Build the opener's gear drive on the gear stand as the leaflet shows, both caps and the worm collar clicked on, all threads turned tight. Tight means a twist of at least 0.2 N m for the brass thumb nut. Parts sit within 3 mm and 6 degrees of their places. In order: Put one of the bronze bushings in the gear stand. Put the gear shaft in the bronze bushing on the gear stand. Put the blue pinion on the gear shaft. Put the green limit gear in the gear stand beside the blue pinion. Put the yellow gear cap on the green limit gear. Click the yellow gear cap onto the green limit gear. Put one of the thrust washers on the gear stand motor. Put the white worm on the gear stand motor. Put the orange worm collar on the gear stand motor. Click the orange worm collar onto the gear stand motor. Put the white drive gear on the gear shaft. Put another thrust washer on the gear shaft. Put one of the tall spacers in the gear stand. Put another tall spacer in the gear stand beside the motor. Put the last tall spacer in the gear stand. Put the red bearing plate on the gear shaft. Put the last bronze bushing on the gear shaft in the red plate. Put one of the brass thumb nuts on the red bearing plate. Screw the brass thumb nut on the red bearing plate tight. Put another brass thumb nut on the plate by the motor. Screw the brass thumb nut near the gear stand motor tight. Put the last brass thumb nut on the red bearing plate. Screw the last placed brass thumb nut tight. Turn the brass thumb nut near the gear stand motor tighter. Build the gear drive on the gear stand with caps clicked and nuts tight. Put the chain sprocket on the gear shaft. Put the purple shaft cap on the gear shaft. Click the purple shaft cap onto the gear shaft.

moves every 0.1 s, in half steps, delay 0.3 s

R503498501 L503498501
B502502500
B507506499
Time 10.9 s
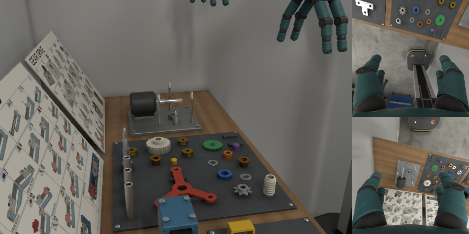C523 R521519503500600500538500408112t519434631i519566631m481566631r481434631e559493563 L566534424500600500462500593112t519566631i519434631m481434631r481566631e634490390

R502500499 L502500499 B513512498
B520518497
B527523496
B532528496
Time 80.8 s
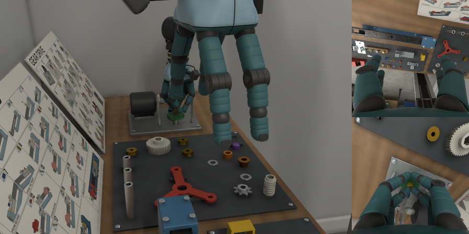C523 R500592482500600500417500445000t518494632i519508632m481509631r481494631e548492521 L508534334500600500470500595112t519566631i519434631m481434631r481566631e573490295

Rr500505498
R501512497t500505498i500493497
R501502497
R501496497i500494497
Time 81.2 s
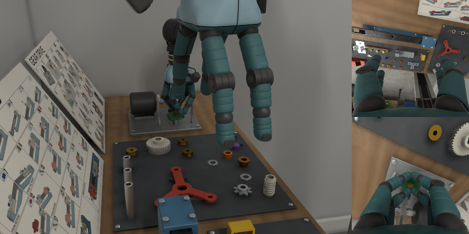C523 R500593483499600501417500445000t518495632i519507632m481508631r481495630e548493521 L509534333500600500470500595112t519566631i519434631m481434631r481566631e573490295

R502490499
R502488499t500504498
hold
Rt500502498i500494497
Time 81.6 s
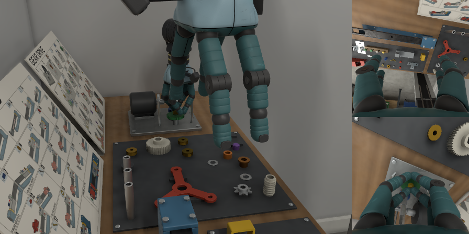C523 R500592482500600501417500445000t518496632i519508632m481507630r481494631e548492521 L508534334500600500470500595112t519566631i519434631m481434631r481566631e573490295

hold
hold
hold
Ri500496498r500504498
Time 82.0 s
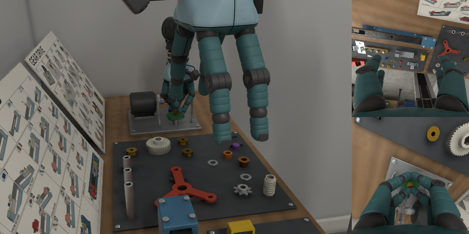C523 R500591482500600500417500445000t518495631i519507631m481508631r481495631e548491521 L508534334500600500470500595112t519566631i519434631m481434631r481566631e573490295

Rt500498499i500500499m500500499r500500499
Rt500490500i500508500m500507500r500492500
Rt500485500i500513500m500511500r500487500
Rr500487501
Rt500493500
Rr500496500
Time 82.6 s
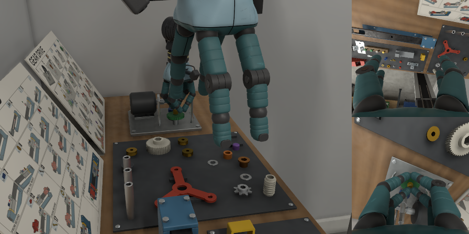C523 R500591482500600500417500445004t518489631i519510631m481510630r481492631e548491521 L508534334500600500470500595112t519566631i519434631m481434631r481566631e573490295

Ri500501500
R502500499
R502508499t500501500
R503516498i500499500
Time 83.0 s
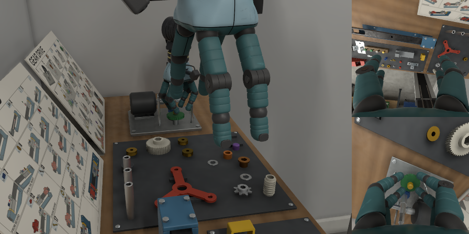C523 R500591482500600500417500445024t518480631i519520631m481519631r481481631e548491521 L508534334500600500470500595112t519566631i519434631m481434631r481566631e573490295

R504520499
R504518499
hold
R502504499
hold
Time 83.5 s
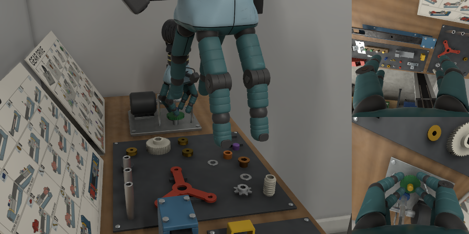C523 R500595482500600500417500445023t518481631i519519631m481519631r481481631e548493520 L508534334500600500470500595112t519566631i519434631m481434631r481566631e573490295

hold
hold
Rt500501500i500499500m500498500r500502500
hold
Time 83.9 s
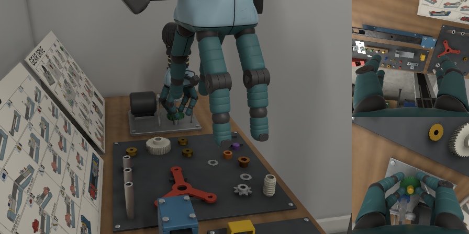C523 R500595482500600500417500445021t518481631i519518631m481517631r481482631e548494520 L508534334500600500470500595112t519566631i519434631m481434631r481566631e573490295

hold
Rm500498500r500502500
Rm500498500r500502500
hold
Rm500498500r500502500
Rm500498500r500502500
hold
Rm500498500r500502500
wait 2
R503494501m500498500r500502500
R503490501
hold
Rm500498500
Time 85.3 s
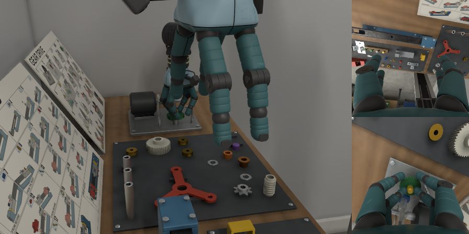C523 R500595482500600500417500445021t518481631i519518631m481514631r481485631e548494520 L508534334500600500470500595112t519566631i519434631m481434631r481566631e573490295

R502496499
hold
hold
hold
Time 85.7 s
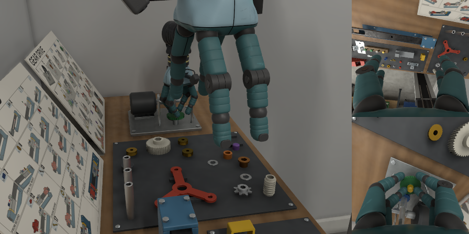C523 R500594482500600500417500445021t518481631i519518631m481514632r481485632e548493521 L508534334500600500470500595112t519566631i519434631m481434631r481566631e573490295

Rm500499500r500501500
Rt500499500i500501500m500501500r500499500
Rt500501500i500499500m500502500r500498500
Ri500499500r500499500
Rt500501500i500499500
Ri500501500m500504499r500497499
Rt500499500i500501500
hold
Rm500501500r500499500
hold
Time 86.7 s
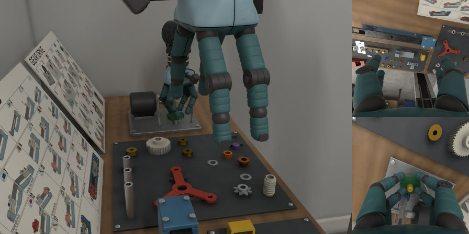C523 R500594482500600500417500445020t518482631i519518631m481518631r481482631e548493521 L508534334500600500470500595112t519566631i519434631m481434631r481566631e573490295

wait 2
R504478499499498498500
R504460495496494498500
R505452472491488494500
R506458445488482489500
R509476417483476485500e480528482
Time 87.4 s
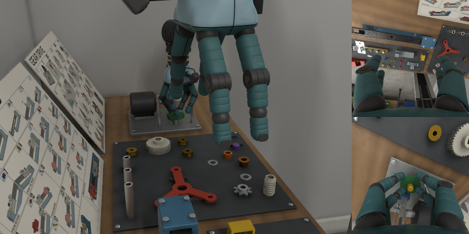C523 R500591482500600499417500444021t518481631i519518631m481519631r481481631e548491521 L508534334500600500470500595112t519566631i519434631m481434631r481566631e573490295

R509494400480470482500e473548470
R513508395479468480500
R521514396478468479500
R532514401480468477500
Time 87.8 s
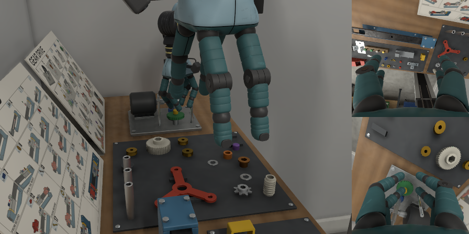C523 R501587471508599491425500434021t518481631i519519631m481519631r481481631e546494519 L508534334500600500470500595112t519566631i519434631m481434631r481566631e573490295

R540514405480466477500
R548514407482466476500
R555514410483468475500
R562514413484468477500
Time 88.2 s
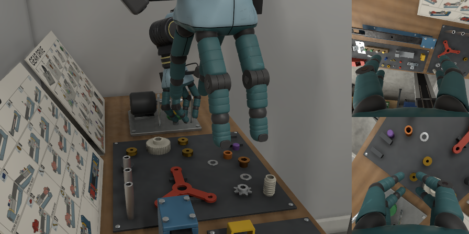C523 R505589454524596483439501421021t518481631i519519631m481519631r481481631e541504512 L508534334500600500470500595112t519566631i519434631m481434631r481566631e573490295

R565514415486470476500
R561516422488474479500
R552516434492480481500
R539518454494486487500
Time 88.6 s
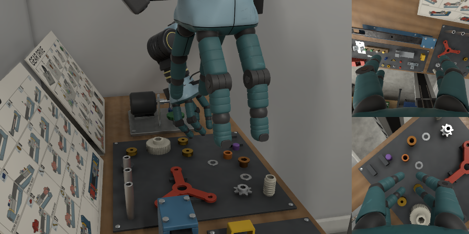C523 R515592439541589480455500411021t518481631i519519631m481519631r481481631e538513504 L508534334500600500470500595112t519566631i519434631m481434631r481566631e573490295

R524518472497490492500
R514514485
hold
hold
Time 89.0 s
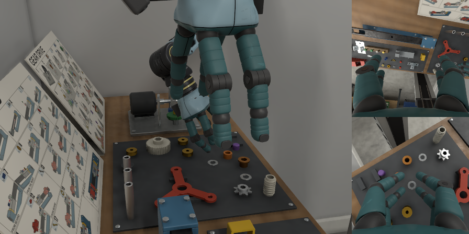C523 R522595429550584481464500407021t518481631i519519631m481519631r481481631e537518496 L508534333500600500470500595112t519566631i519434631m481434631r481566631e573490295

hold
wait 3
R499500503
hold
hold
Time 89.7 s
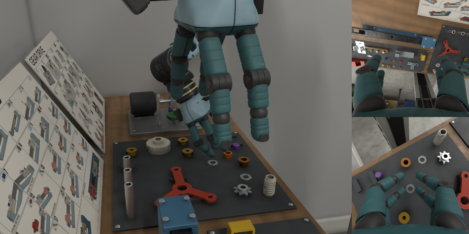C523 R522596429551584481465500406021t518481631i519519631m481519631r481481631e537519495 L508534333500600500470500595112t519566631i519434631m481434631r481566631e573490295

hold
hold
R503516501
R503532501
R503538501
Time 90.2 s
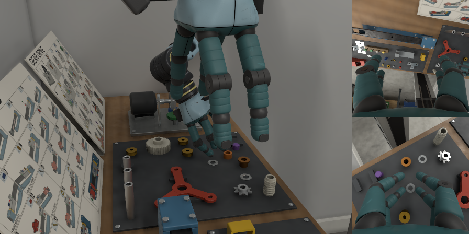C523 R522596429551584481465500406021t518481631i519519631m481519631r481481631e537519495 L508534334500600500470500595112t519566631i519434631m481434631r481566631e573490295

R503534501
R503522501
hold
hold
